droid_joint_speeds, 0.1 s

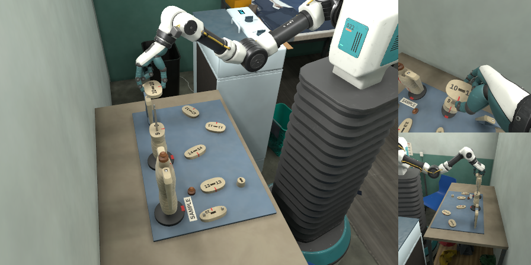R joints 60 5 69 12 -89 21, 689 -237 366, 8 33 -94, 97 -24 -1, 35, tips 15 12 124, 15 79 125, 6 45 62, -10 42 56, -22 41 51. Torso joints 457. Base. Camera 994 606 979, -36 -64 -68, -87 50 0

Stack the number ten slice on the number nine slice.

[-0.07, -0.02, -0.04, -0.01, 0.11, -0.01, 0.80, 0.000, 0.000, 0.000, 0.000, 0.000, 0.000, 0.000, 0.000, 0.000, 0.000, 0.000, 0.000, 0.000, 0.000, 0.000, 0.000, 0.000, 0.000, 0.00]
